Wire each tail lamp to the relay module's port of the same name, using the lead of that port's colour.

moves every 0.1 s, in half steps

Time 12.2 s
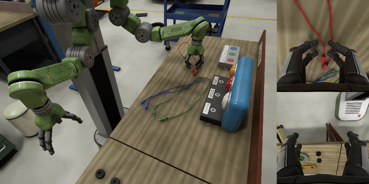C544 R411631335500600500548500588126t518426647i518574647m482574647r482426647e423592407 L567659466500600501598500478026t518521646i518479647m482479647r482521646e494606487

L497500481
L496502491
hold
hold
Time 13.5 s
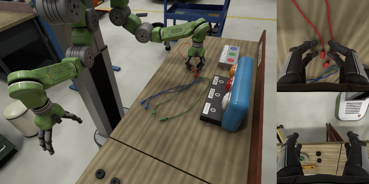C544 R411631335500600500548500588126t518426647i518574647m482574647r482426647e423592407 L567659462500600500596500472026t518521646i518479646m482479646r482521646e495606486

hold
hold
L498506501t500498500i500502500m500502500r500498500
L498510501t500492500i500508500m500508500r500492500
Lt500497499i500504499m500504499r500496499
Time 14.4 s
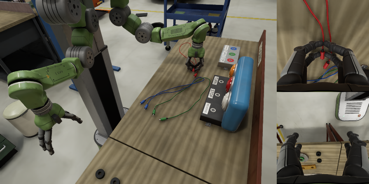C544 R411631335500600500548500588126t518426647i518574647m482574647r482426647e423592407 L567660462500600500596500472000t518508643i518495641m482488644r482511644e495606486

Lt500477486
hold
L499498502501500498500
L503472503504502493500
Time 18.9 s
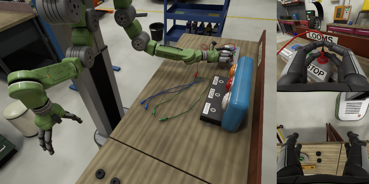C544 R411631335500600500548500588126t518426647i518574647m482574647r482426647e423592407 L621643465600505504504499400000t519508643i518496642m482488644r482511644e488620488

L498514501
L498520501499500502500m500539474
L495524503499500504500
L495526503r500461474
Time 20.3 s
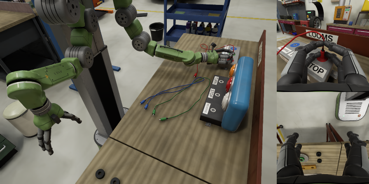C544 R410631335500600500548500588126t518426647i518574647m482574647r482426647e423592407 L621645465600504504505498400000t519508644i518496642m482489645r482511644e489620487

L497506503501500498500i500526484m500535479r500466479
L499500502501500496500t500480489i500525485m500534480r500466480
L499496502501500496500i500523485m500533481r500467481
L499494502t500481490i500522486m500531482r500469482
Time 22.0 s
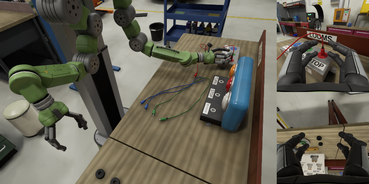C544 R425629330528593477553505585088t518445647i518549647m482549647r482451647e425604412 L614643465600501504504498400027t518522647i518479647m482478647r482522647e482621489

R611486475472480511500t500508500i500489500m500489500r500511500e489540509 L409472469496498499500t500499500
R608488476468474518500t500509500i500489500m500489500r500511500e485530508 L397470453495496503500
R595488481464472523500t500509500i500488500m500488500r500512500e485522508 L399470439491494510500
R583492486462474525500t500509500i500488500m500488500r500512500e483520510 L403478432491496516500
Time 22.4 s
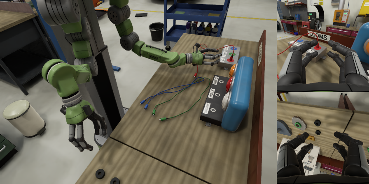C544 R447627325522589461536530588065t518456647i518536647m482536647r482464647e422611414 L593638455600505507507494400026t518521647i518479647m482479646r482522646e469621495

R569492490461476527500t500509500i500487500m500487500r500513500e479512517 L409482425492498523500e488494513
R560494494461478529500t500511500i500489500m500489500r500511500 L414486422493498527500e500494506
R555494495459478528500t500512500i500494500m500494500r500506500 L418488421491498531500e512490493
R554494494457478528500t500513500i500496500m500496500r500504500e481506509 L421488420492500535500e518484480
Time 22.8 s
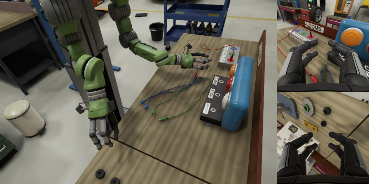C544 R461625322512579439512559580039t518468647i518523647m482523647r482477647e417613417 L575635440597523508511490401026t518521647i518479647m482479646r482522646e468619496

R549496495458478526500t500502499i500495499m500495499r500505499e472516505 L420492415491502539500
R550496493456476523500t500510496i500483494m500483494r500517494e472516505 L419494411492502543500
R550496493457476521500t500504500i500499500m500499500r500501500e474512503 L420496407492502545500
R550496493456478523500t500507499i500494498m500494498r500506498e477508500 L421496403491502547500
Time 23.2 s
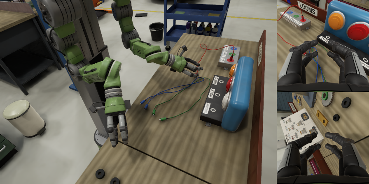C544 R472624320511559420488581557018t518479645i518513644m482513644r482487644e411615417 L557634421586551505513488402026t518521647i518479647m482479646r482522646e473616488

R548498492456478523500t500500502i500508503m500508503r500492503e482508497 L423500404492502550500
R548498491457476521500r500494501e486508498 L423502402492502552500
R548498491457476521500e490508499 L424504400493502554500
R546498492457476521500i500503500m500503500 L427506403493504554500
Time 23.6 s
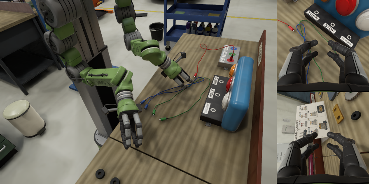C544 R482623317517534407466590526025t518479647i518520647m482520647r482480646e409617417 L540636401562578501516488402026t518521647i518479647m482479646r482522646e478610470

R546498492457476521500 L429510404495504555500
R546498492459476522500 L435516405495502555500
R548496491459474522500 L438520408497502555500
R548496491458474524500 L444526416500502552500
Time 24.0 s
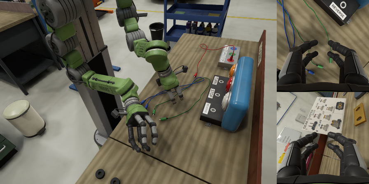C544 R493622314530508405449585491026t518479647i518521646m482521646r482479646e410619416 L525640380528596498517493402026t518521647i518479647m482479646r482522646e484601452

R546496490460474524500 L455530431500502544500
R546494490461472527500 L468532452501502535500
R548494491465470530500 L483530472499502525500
R548494491468470533500 L493524488498500514500
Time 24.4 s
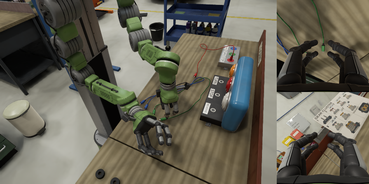C544 R504621312549491413438567458026t518479647i518521646m482521646r482479646e414621415 L517647369503600500517500401026t518521647i518479647m482479646r482522646e489595441

R549490489472472534500 L499512498498500506500
R549490489473472536500 L499502502
R547490488473472536500
R547490488473472538500
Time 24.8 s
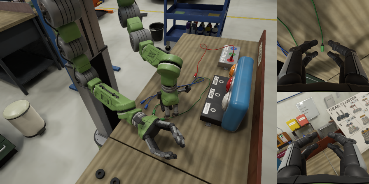C544 R516620309568491427435539434026t518479647i518521646m482521646r482479646e420623411 L517649368500600500517500401026t518521647i518479647m482479646r482522646e490595440

R547490488475472539500
R544492489479474540500
R535494493484480535500
R526492497488486530500
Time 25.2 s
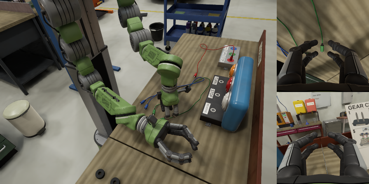C544 R526619306581501442442510419026t518479647i518521646m482521646r482479646e426623403 L517649368500600500517500401026t518521647i518479647m482479646r482522646e490595440

R515494500492490521500
R506496500496494513500
hold
R499498502499500502500
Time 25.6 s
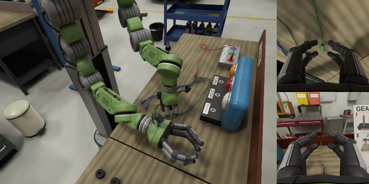C544 R528618306583508445445500416026t518479647i518521646m482521646r482479646e428622401 L517649368500600500517500401026t518521647i518479647m482479646r482522646e490595440

hold
hold
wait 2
R498496506 L499498504
hold
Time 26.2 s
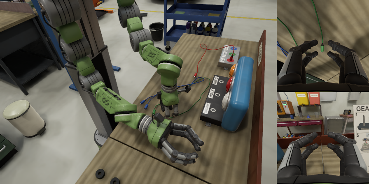C544 R528618306583508445445500417026t518479647i518521646m482521646r482479646e428622401 L517649368500600500517500401026t518521647i518479647m482479646r482522646e490595440

R498496506
hold
hold
L499514504
L498530506
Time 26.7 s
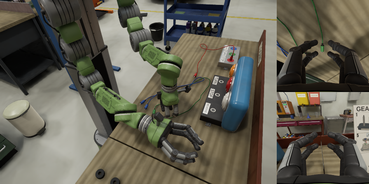C544 R528618307583508445445500417026t518479647i518521646m482521646r482479646e428622401 L517650368500600500517500401026t518521647i518479647m482479646r482522646e490596441

L498536506
L501532504
L499526502
L499520502
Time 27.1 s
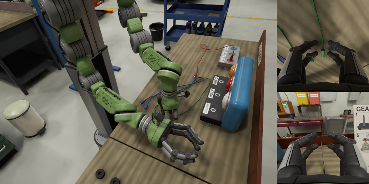C544 R528618306583508445445500417026t518479647i518521646m482521646r482479646e428622401 L517658369500600500517500401026t518521647i518479647m482479646r482522646e490598441

L499512502
L499508504
hold
Lt500501500
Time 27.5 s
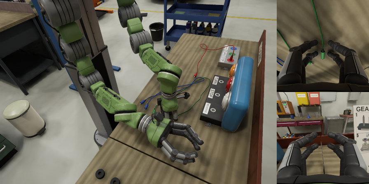C544 R528618307583508445445500417026t518479647i518521646m482521646r482479646e428622401 L517659369500600500517500401026t518521647i518479646m482479646r482522646e490598441

hold
Lr500499500
Lt500497500i500503500m500502500r500498500
L499506502t500491500i500508500m500508500r500492500
L499510502t500496500i500503500m500503500r500497500
Lt500487495i500519493m500519493r500481493
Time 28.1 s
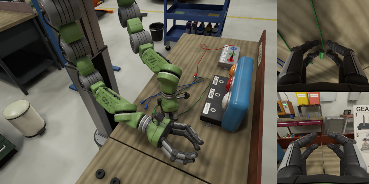C544 R528618307583508445445500417026t518479647i518521646m482521646r482479646e428622401 L517659368500600499517499401017t518515647i518483646m482483646r482517646e490598441

Lt500476487i500535481m500534481r500465481
Lt500469482i500542472m500542472r500458472
L498504506t500476485i500533477m500539474r500461474
hold
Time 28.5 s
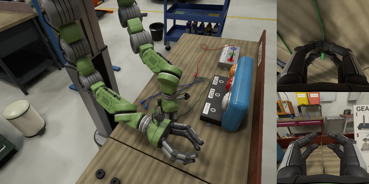C544 R528618306583508445445500417026t518479647i518521646m482521646r482479646e428622401 L517660368500600499517499401000t518507643i518494642m482489644r482511644e490598441

Lt500476485i500533477
R499498504499498502500 L500498508501500498500r500461474
R496498513495494511500 L506476516498500491500
R491498525490488520500 L517446528495500482500
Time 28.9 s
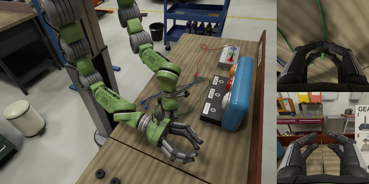C544 R527619308584512447448495415026t518479647i518521646m482521646r482479646e428622401 L518657370504600498517498401000t518508643i518494642m482489644r482511644e489599443

R484500543487478532500 L536430551493500467500
R477502560483472539500 L552428575491500456500
R475504568482470541500 L565436589493500450500
R476508570482468541500 L573446595495500449500
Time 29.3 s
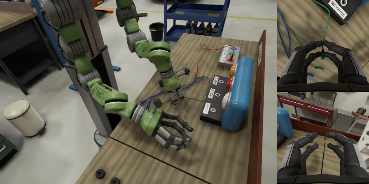C544 R523620321587530462470473409026t518479647i518521646m482521646r482479646e425622404 L531642385535593491514486402000t518508643i518494642m482489644r482511644e484605457

R477510568482468541500 L577458596498500448500
R479512569483466539500e496500505 L580464595500498446500
R479514569485466539500e500502500 L581470597502498447500e473524584
R477514568485466539500 L580474599502498449500e470522587
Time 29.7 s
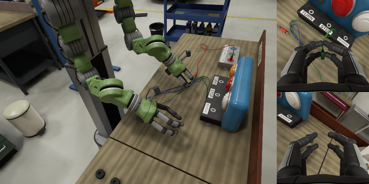C544 R518623335583552477502458409026t518479647i518521646m482521646r482479646e424621406 L549635405566574491508481402000t518508643i518495642m482489644r482511644e478612475

R479512569485464539500 L579478597502500449500e469522583
R478514571485464539500 L578484594503500451500e469524574
R479516569485464539500 L574486591505500454500
R479518569487464540500 L573488587504500457500
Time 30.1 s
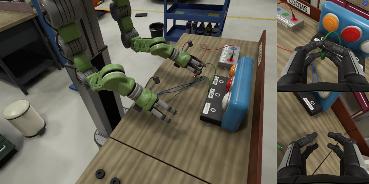C544 R513628350569572490537453420026t518479647i518521646m482521646r482479646e424620406 L566631424587549492501481402000t518508643i518495642m482489644r482511644e472616491

R479518567487462540500 L569490579503500459500
R481520567487462538500 L566494576504500462500
R481522567489462539500 L562496575504500464500
R479524567489462539500 L563498573503502468500
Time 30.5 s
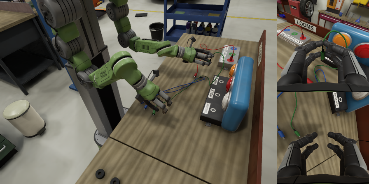C544 R509633364548588498568462438026t518479647i518521646m482521646r482479646e426618405 L581629440597525492496483401000t518508643i518495642m482489644r482511644e466619498

R479526567489462539500 L561500571504504470500
R482530566491462539500 L562500569504504472500
R482534564491464539500 L562500569504506476500
R483536560491464539500 L562502569505508481500
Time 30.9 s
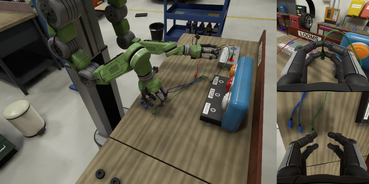C544 R504640377521598500590481462026t518479647i518521646m482521646r482479646e428615404 L594628454599507488489488401000t518508643i518495642m482489644r482511644e464620497

R486538550492468535500e512474503 L562504569505508483500
R489538539496476528500e508476502 L562504569506510487500
R491534525499484520500e508484500 L564504568507512490500
R494526513500492515500e508492500 L566506568507514490500
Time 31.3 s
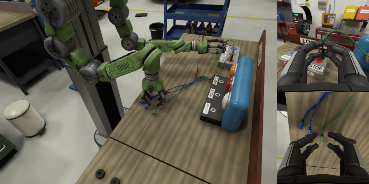C544 R502647385502600499597498477026t518479647i518521646m482521646r482479646e431611405 L609629468598498480480493402000t518508643i518495642m482489644r482511644e470621494

R496516505500496506500e504500499 L571512567508516494500
Re502502501 L571516565509516498500
L566520556509516505500
L555528542508516508500
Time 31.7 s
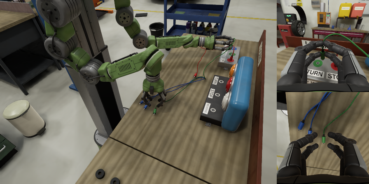C544 R502649385500600500598500479026t518479647i518521646m482521646r482479646e431611405 L624633480595500468468499405000t518508643i518495642m482489644r482511644e486620495

L541524526506512510500
L524520511504508509500
L510510501503504505500
hold
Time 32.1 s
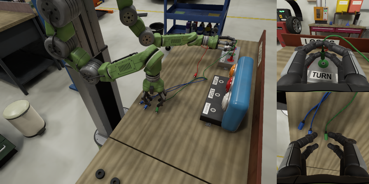C544 R502649385500600500598500478026t518479647i518521646m482521646r482479646e431611405 L629637482593505463463500407000t518508643i518495642m482489644r482511644e496617497

hold
hold
hold
hold
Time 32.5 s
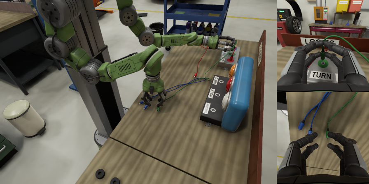C544 R502649385500600500598500478026t518479647i518521646m482521646r482479646e431611405 L629637482593505463463500407000t518508643i518495642m482489644r482511644e496617497

R498500499 L497498497
R497502497
L497498497
hold
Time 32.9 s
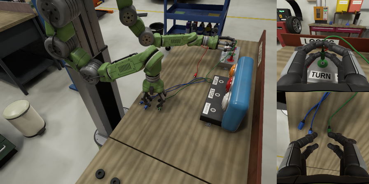C544 R502649385500600500598500479026t518479647i518521646m482521646r482479646e431611405 L629637482593505463463500407000t518508643i518495642m482489644r482511644e495617497

R498498499
hold
R505504505 L498502499
R516512517500496500500e511498499 L501508496502500499500
R524518525500492500500e515498500 L503514497504500499500
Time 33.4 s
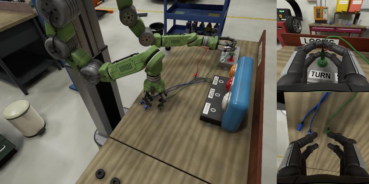C544 R503650386500600500598500479026t518479647i518521646m482521646r482479646e432611405 L629638482593505463463501407000t518508643i518495642m482489644r482511644e496618497

R525518528500492500500 L502514499
R521520520500494500500 L501512498
R513526514500496500500 L498508499
R504528507 L496506499
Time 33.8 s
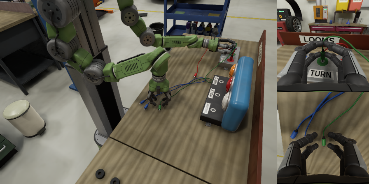C544 R508655391499600499599501484026t518479647i518521646m482521646r482479646e435612405 L630641481593505463463502407000t518508643i518495642m482489644r482511644e497618497

R499524502501498498500 L496506499
R496516499 L496508499
R496510499 L498512499
R498506499 L498516501
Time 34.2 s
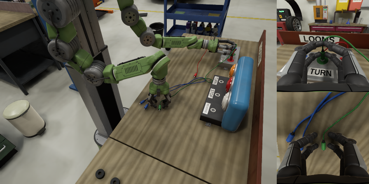C544 R508659391500600500599500485026t518479647i518521646m482521646r482479646e435614405 L629643481593505463463502407000t518508643i518495642m482489644r482511644e498618497

R500504500 L496520501
L496524499
L496530499501500504500
L496532499
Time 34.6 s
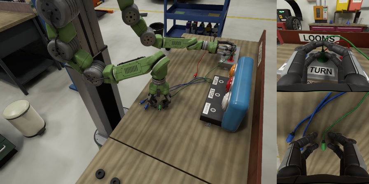C544 R508659391500600500599500485026t518479647i518521646m482521646r482479646e435613405 L629645481593504463463502407000t518508643i518495642m482489644r482511644e499618497

L496536499
L496538499
hold
Rt500499500
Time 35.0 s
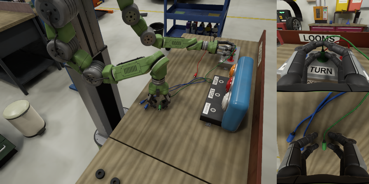C544 R508659391501600500599499485025t518480646i518521646m482521646r482479646e435614405 L629645481593504463463503407000t518508643i518495642m482489644r482511644e500618497

hold
hold
R504506501t500505500i500495500m500495500r500505500 L496528499t500477486i500531479m500537476r500463476
R504510501t500510500i500490500m500490500r500510500 L496518499t500478487i500529480m500535478r500464477
Rt500506498i500491497m500491497r500509497 L498508499498500499500t500479488i500528482m500535479r500465479
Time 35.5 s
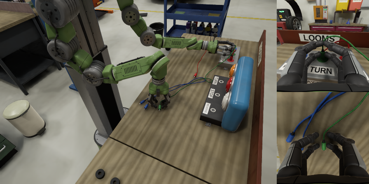C544 R508659391501600500599499485015t518485646i518516646m482516646r482484646e435614405 L629645481593504463463502407000t518508643i518495642m482489644r482511644e499618497

Rt500519492i500473488m500473488r500526488 L498500499497500495500m500534479r500466479
Rt500528484i500461475m500461475r500539475 L498496499t500480489i500527483m500533480r500466480
Rt500527484i500464475m500460473r500540473 L500494500m500533481r500467480
Ri500467477 L498492499t500481490i500525485m500532482r500468482
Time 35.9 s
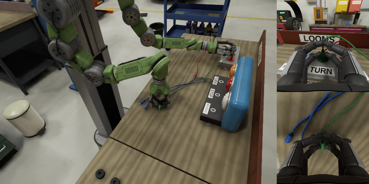C544 R509660391500600499599500485000t518492643i518505642m482510644r482488644e435614405 L629644482593503463463502407000t518508644i518495643m482489644r482512645e498618497

Rm500462474r500539474 Lt500482490m500531483r500469482
Rr500539474 Li500524486m500530483r500469483
Lt500483491i500522487m500529484r500471484
Lt500484492i500521488m500527486r500472485
R496498499502500499500 L501494498t500485492i500520489m500526486r500473486
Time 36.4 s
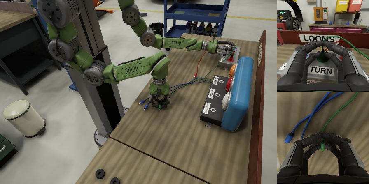C544 R509660391500600499599500485000t519492643i518504642m482511644r482488644e435614405 L629644482593503463463502407000t518508644i518495643m482489645r482512645e498618497

R502474501507504491500 L501496498t500491495i500513493m500519491r500481491
R510444503512508480500t500525485r500539474 L498498499t500504500i500497500m500503498r500496498
R523428508519512470500 Lt500512502i500486503m500492501r500508501
R535428516525516463500 L496498501t501514503i500483504m500490502r500509502
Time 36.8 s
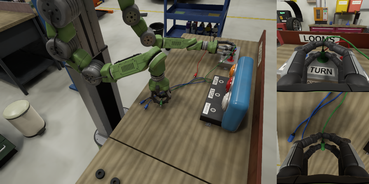C544 R512650392513599507597488479000t519492644i518504642m482511644r482488644e432612405 L629644482593502463463502407004t518512645i518492643m482487645r482514645e498618497

R545438519529518462500 L484498504i500485503m500489502r500510501
R549452520531518463500m500461473r500540473 L468498510t500504500i500493501m500494501r500505501
R552460521532518461500 L448488515497496495500i500499500m500498500r500501500
R552464523533518462500t499525484 L433478517494492492500t500499500m500501500
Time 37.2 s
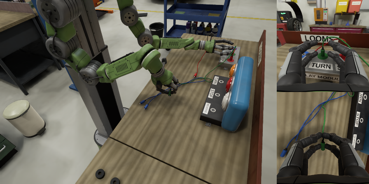C544 R524639397542588524587469462000t519492644i518504642m482511644r482489644e430613405 L624643483593501464464502407027t518522646i518478646m482478646r482522647e491620497

R552470523533518463500i500468477 L422468514489480495500
R552476521533520463500 L419462509486470498500
R550480520533520463500 L430466499484468504500
R550484520530518465500 L443472495483470508500
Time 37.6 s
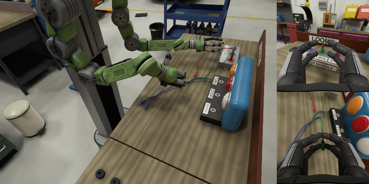C544 R536632402566566535571460442000t519492644i518504642m482511644r482489644e426616406 L608636486598498482482493402026t519521647i518479646m482479646r482521646e471622494

R550488520528516468500 L455476492485472510500
R549492520527516470500 L461480491486474513500
R548494522527518470500 L465478490486476513500
R546496523527518470500 L468480489486478515500
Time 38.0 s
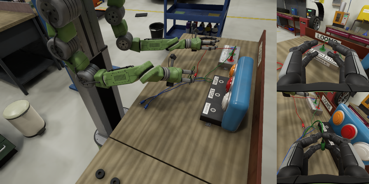C544 R548629406583542537554459426000t519492644i518504642m482511644r482489644e424618407 L600632484600507501502482402026t519521647i518479646m482479646r482521646e461620495

R544498521525518472500 L470482488484478519500
R544498521524518473500 L472486488486480521500
R544500521523518477500 L475488487485482525500
R544500521520518479500 L477488485484482527500
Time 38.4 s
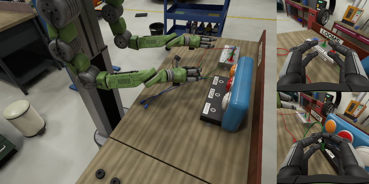C544 R558628410593520530536465413000t519492644i518503642m482511644r482489644e424620407 L594630482596523514520473406026t519521647i518479646m482479646r482521646e460618497

R546502523522520481500 L477488485484484529500e521496498
R546506523521522483500 L477490485483486531500e527496493
R546506521520524487500 L480490484483486533500e534492489
R546506521520526489500 L480490484483486533500e540486484
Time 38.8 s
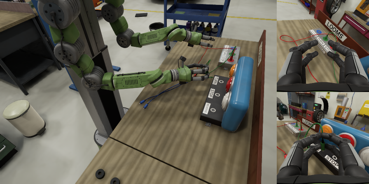C544 R569628413599504517517476405000t519492644i518503642m482511644r482489644e430622407 L589628479587545520536468412026t519521647i518479646m482479646r482521646e465617496

R548508522519528491500 L480490484483486533500e545488481
R549510520519528493500 L480492484482486534500
R553512519520530495500 L482492483482486536500
R553518517519530499500 L482496483481486538500
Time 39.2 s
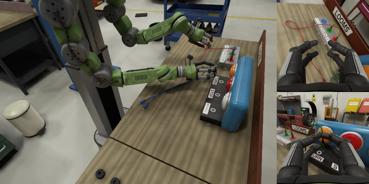C544 R580630417600497496496489401000t519492644i518503642m482511644r482489644e442620409 L585627475571567521553469421026t519521647i518479646m482479646r482521646e475614492

R550522514517528505500 L484496483481484540500
R543526510514524510500 L484498481478484542500
R531526507509518511500 L483502479478484544500
R518520503506512508500 L484506477477484546500
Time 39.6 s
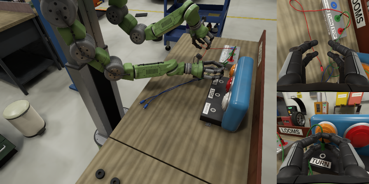C544 R590636419598503479479499402000t519492644i518503641m482511644r482489644e455615415 L581628471545588515569476432026t519521647i518479646m482479646r482521646e488607487

R506512500 L484508477477484546500
L486512477477484546500
L488520482482486541500
L492524485487488534500
